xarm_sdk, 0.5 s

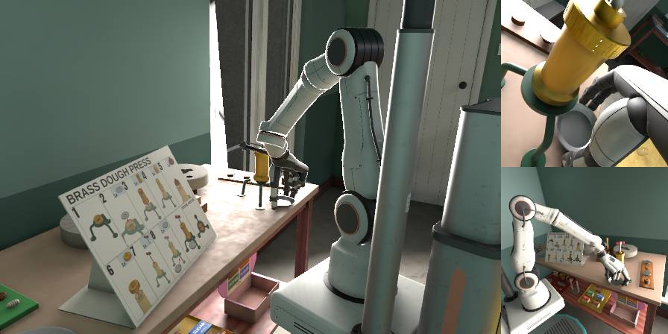R 510 -250 21, 0 0 -100, 23 -97 0, 93, tips 22 7 177, 34 121 178, 9 121 178, -15 61 79, -31 60 72. Base. Camera -324 776 548, 66 -68 -30, -71 -70 2
arm.set_servo_cartesian([510.5, -249.8, 21.3, 180.0, 0.1, 13.2])
arm.set_gripper_position(579)
arm.move_thumb(21.5, 6.7, 176.7)
arm.move_index(34.0, 121.0, 178.1)
arm.move_middle(8.9, 120.8, 177.8)
arm.move_ring(-14.6, 61.0, 79.4)
arm.move_little(-31.2, 59.6, 71.9)
base.move(0.0, 0.0, 0.0)

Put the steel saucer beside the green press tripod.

arm.set_servo_cartesian([457.1, -264.2, 23.7, 180.0, 0.2, 13.1])
arm.set_gripper_position(644)
arm.move_thumb(21.6, 4.1, 176.8)
arm.move_index(33.9, 128.3, 178.3)
arm.move_middle(8.9, 128.9, 177.8)
arm.move_ring(-14.5, 58.2, 89.4)
arm.move_little(-31.2, 57.2, 81.8)
base.move(-0.1, -0.2, 0.0)
